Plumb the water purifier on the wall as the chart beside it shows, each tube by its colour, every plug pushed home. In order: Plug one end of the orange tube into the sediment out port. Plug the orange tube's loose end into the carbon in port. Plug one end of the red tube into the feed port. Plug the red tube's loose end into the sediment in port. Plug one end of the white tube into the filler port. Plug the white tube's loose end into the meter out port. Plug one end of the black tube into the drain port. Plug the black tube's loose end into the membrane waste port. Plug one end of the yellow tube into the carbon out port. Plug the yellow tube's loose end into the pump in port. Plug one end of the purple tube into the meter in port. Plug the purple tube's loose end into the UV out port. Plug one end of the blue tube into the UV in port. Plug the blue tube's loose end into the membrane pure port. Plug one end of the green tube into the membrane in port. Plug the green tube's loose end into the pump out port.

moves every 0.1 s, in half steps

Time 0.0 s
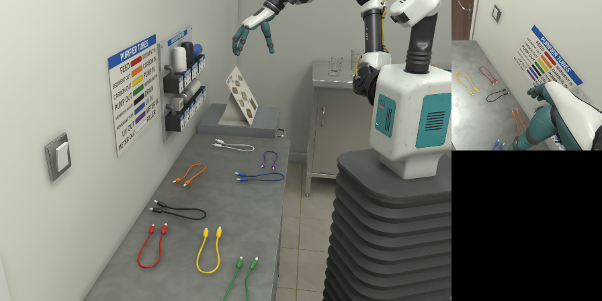C524 R524578622500600500403500475096t515488623i521606624m504606625r487607622l472604602e624532653

R499498496
Rm500498500
Ri498500500m500481499r500489501l500498501
Ri496500500m500456485r500458494l502476507
Ri495500500m502445462r502437467l506446496
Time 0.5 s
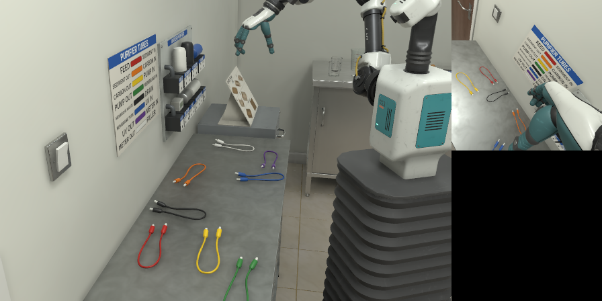C524 R524578622500600500403500475085t515488623i518605624m504571617r487575620l473588608e624532653

Rm502460457r503451448l507440468
Ri498500500m502484470l505463455
Rm501496488l501490466
Rm500499494l500500486
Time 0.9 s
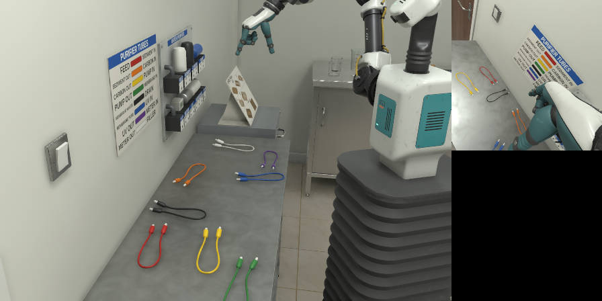C524 R524578622500600500403500475071t515488623i515605624m506543579r490540571l478538564e624532653

Rm500500495r500500495l500501494
R499502498
R499514498e496522507
R499530496e497540505
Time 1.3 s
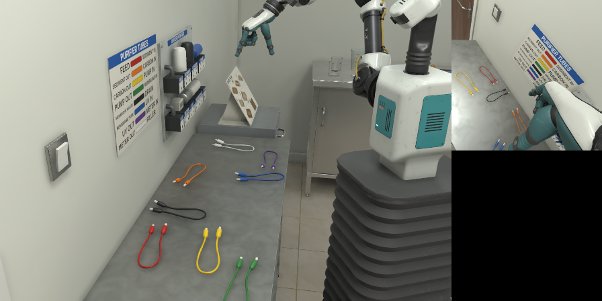C524 R524580622500600500403500475072t515488623i515606624m506544574r490540566l479539560e624533653

R497548495e494556509
R497554497e493564519
R499552498e494562517
R499546496e495558511
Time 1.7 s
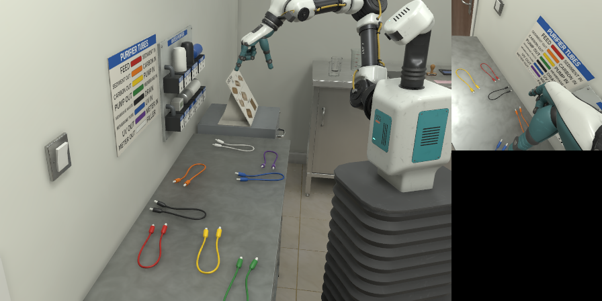C524 R523592622500600500403500475072t515488623i515606624m506544574r490540566l479539560e623545655

R499538496500500500500e496554507
R501538496e496554509
R501538496e497556512
R502532499e499552506
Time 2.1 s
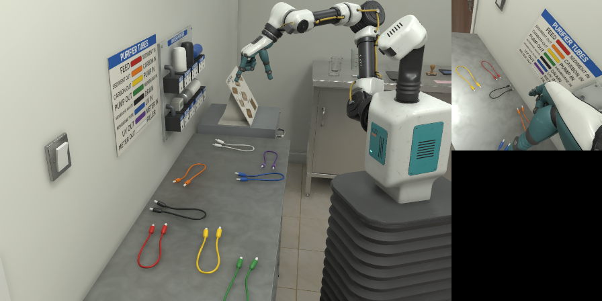C524 R524601621500600500403500475072t515488623i515606624m506544574r490540566l479539560e622555655

R502516499e502538499
hold
hold
hold
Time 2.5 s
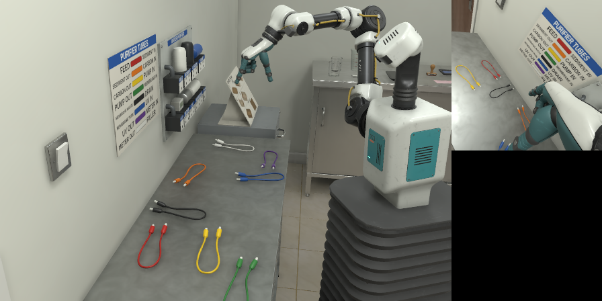C524 R524602622500600500403500475072t515488623i515606624m506544574r490540566l479539560e623559654

R501500496
hold
R491504502t500510502i500490502
R476514513500504500500t500512501i500489501
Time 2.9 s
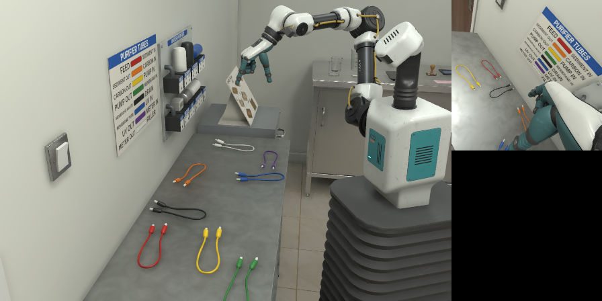C524 R523603622500600500403500475063t515493624i515599625m506544574r490540566l479539560e623560655

R459528525498508500500t500514501i500486501
R444544535494510499500t500511500i500489500
R432558539494510500500t500511500i500488500
R429568538493510502500t500511500i500489500
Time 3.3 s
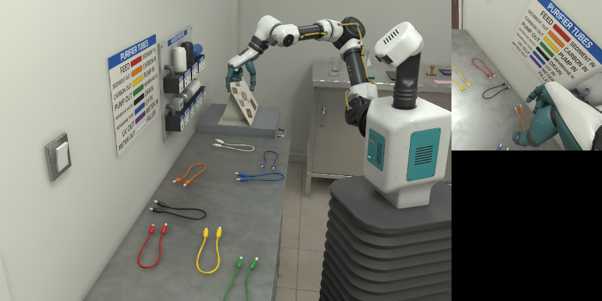C524 R511613630500600496402500482040t515508625i515583625m506544574r490540566l479539560e611571667

R428576533493508504500t500510500i500488500
R431580528492504506500t500510500i500488500
R436586523494504509500t500509500i500495500
R440590518493504511500t500508500i500495500
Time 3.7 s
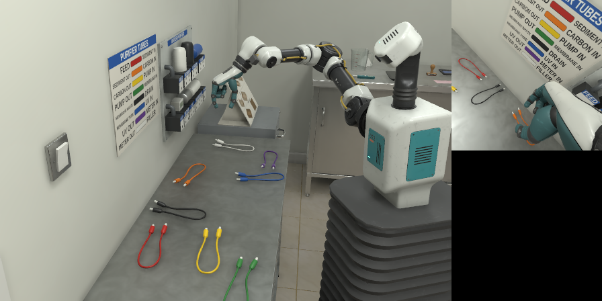C524 R497631636496599489401495486022t515520625i516572626m506544574r490540566l479539560e596595679

R443594514492506508500t500506499i500490498r500500499l500500499
R445596513490510508500t500502500i500497500r500501500
R450596516490516506500t501510498i501491498m500500499r500500499
R459588516491520504500t500501500i500503501m500500501r500500501
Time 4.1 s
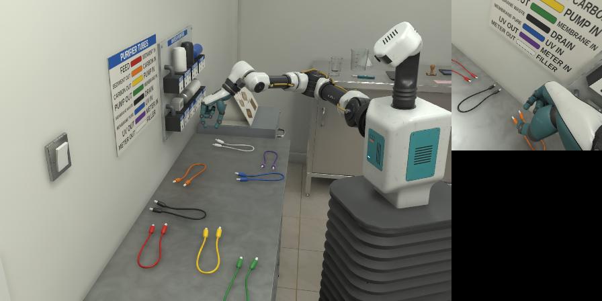C524 R485651639491598482401490495010t516528624i516564624m506544573r490540566l478539559e587621682

R464584520491522502500t499499500m500500501l501500501e468670473
R467588525490526499500t499496501i499505501e463704460
R463606526486532497500
R465612532489536493500r500500499
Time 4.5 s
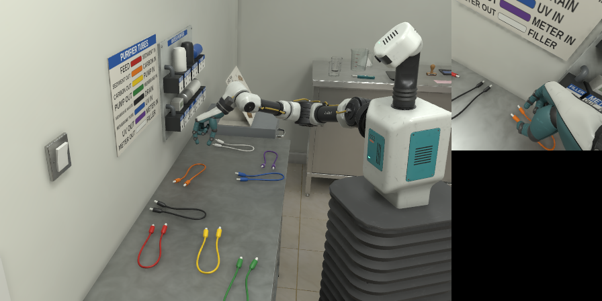C524 R478670645488597476401492515016t515525625i515568626m506544575r490540567l479539560e582651676

R475606535491534494500
R479600534494530492500
R478594531496526493500
R470576528497516495500
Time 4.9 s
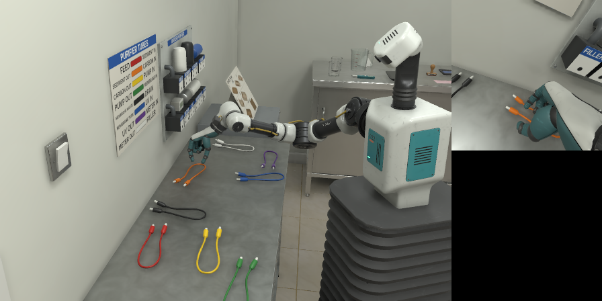C524 R473691651489596474406499534016t515525625i515569626m506544575r490540566l479539560e579669665

R466560527499508498500
R468544521
R472532512502500499500
R484516504
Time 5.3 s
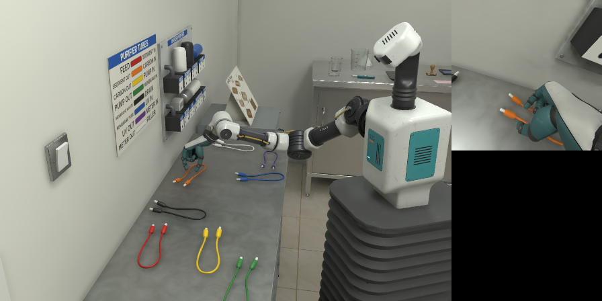C524 R466701655490596474407500536016t515525625i515569626m506544575r490540566l479539560e573675655

hold
hold
hold
hold
hold
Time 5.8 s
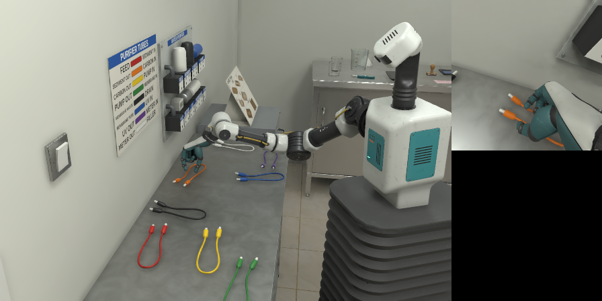C524 R466701655490596474407500536016t515525625i515569626m506544575r490540566l479539560e572676654

R505492497
hold
hold
R502496499
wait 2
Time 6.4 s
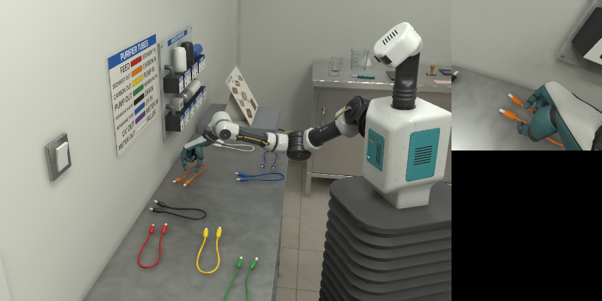C524 R466701655490596474407500536016t515525625i515569626m506544575r490540566l479539560e572676654

R498508491498500501500
R492522482
R489534477
R489538477
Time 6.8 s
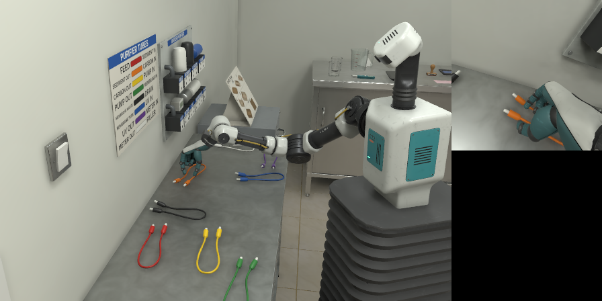C524 R464705652490596473407500536016t515525625i515569626m506544575r490540566l479539560e571678651

R492536482500502500500
R497528487
R500514492
hold
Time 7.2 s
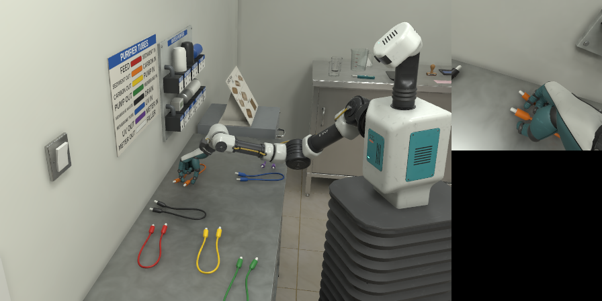C524 R463712650490596473407500537016t515525625i515569626m506544575r490540566l479539560e571681646

hold
Rt500502500i500498500
Rt500505499i500496499m500500499l500500499
Rt500502500i500499500
Rt501507498i501493498
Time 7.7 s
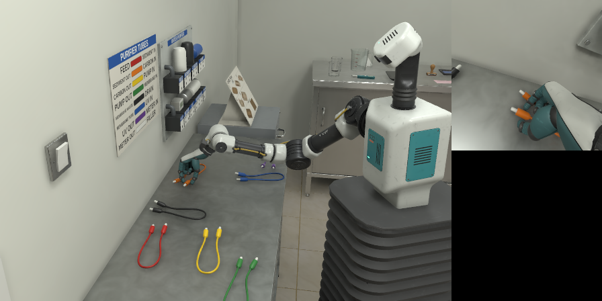C524 R463712650490596473407500537012t515528624i516566625m506544574r490540566l479539559e571681646

Rt502519494i503482494m500500498r500501498l500500498
Rt500501500i500499500m500500501r500500501l500500501
Rt501509498i501492498m500500499r500500499l500500499
Rt502519493i502482493m500500497r500500497l500500498
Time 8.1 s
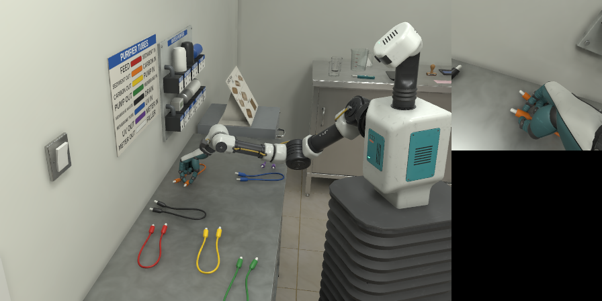C524 R463712650489596473407500537001t516535623i517559624m506544573r490540565l479539558e571681646

Rt502522490i503478490r500500497l501500497
Rt503526488i505475488m500500497r500500497l501501497
Rt503525488i503475487m500500497r500500497
Rt502516493i498484492m500500497l500500498
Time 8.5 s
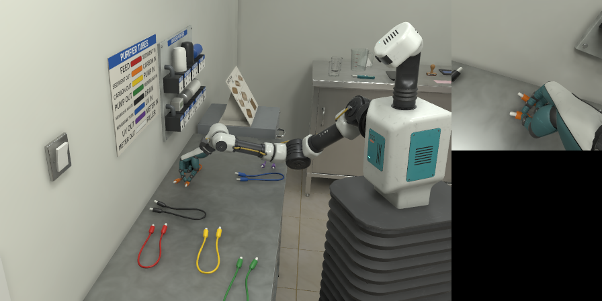C524 R463710649489596473407499537000t513541621i517555622m506544568r491540561l479540555e570681646

Rt504517492i502482491m500500497r500500497l500500498
Rt504515493i503485492m500500497r499501498
R504508499t504510496i502490495m500501498l500501499
Rt502504498i499496498r499502500
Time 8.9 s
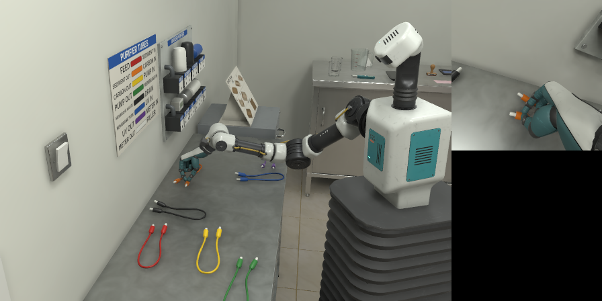C524 R463710650489596473407499537000t514541621i518553622m506544565r490541558l479540553e570681646

Rt502499501i499501501m500500501l500500501
Rt501494502i498507502m500499503r500500502
Rt501494502m500499504r500499502l501499502
R503506497498500500500r500499503l501499502
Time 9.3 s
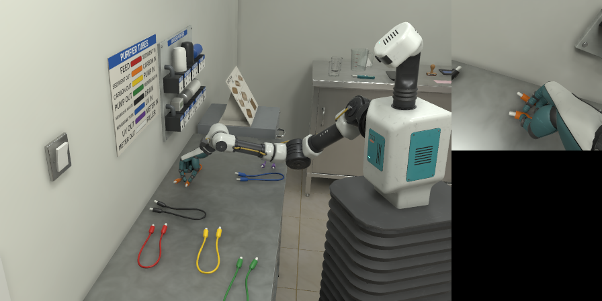C524 R463711650489596473407500537000t516538622i516559623m506543568r490541561l479540555e570681646

Rt500499501i500498500m500500502
Ri500497500l500500501
Rt500503500m500500501l500500501
R502496499
Rt500504499
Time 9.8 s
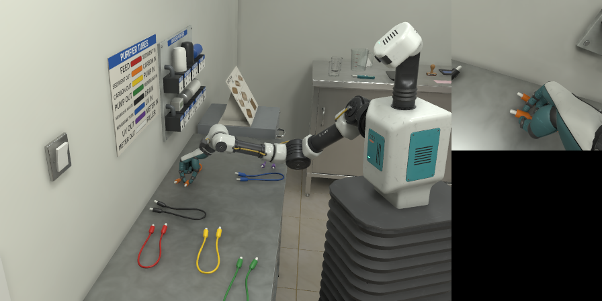C524 R463711650489596472407500537001t515535623i516560624m507543570r490541562l478539556e571681646

Ri500497499
hold
hold
R502496499
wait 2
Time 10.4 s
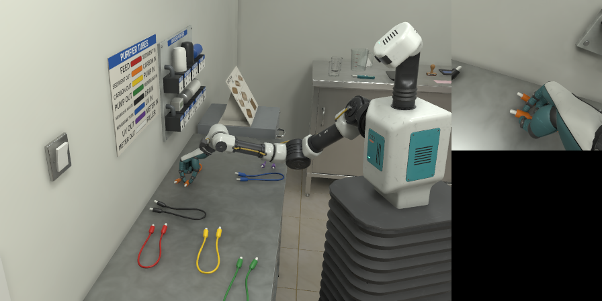C524 R463711650489596472407500537001t515535623i516560624m507543570r490541562l478539557e571681646

hold
Rt500502500i500498500
Rt500501500i500499500
Rt500498500i500502500
Rt500496500i500504500
Rt500495500i500505500
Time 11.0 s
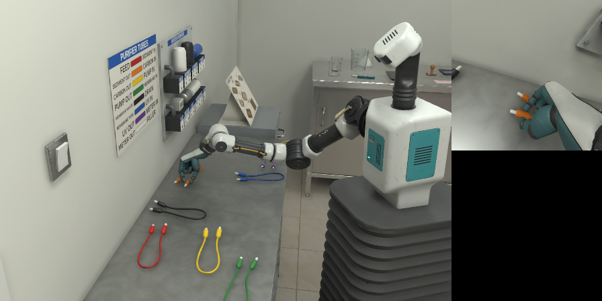C524 R463712650489596472407500537005t515532623i516563624m507544570r490541562l478539557e571681646

hold
Rt500495500i499503500m500500502r500500502l500500501
Rt500496501i499503501l500500502
Rt500496501m500500502r500500502
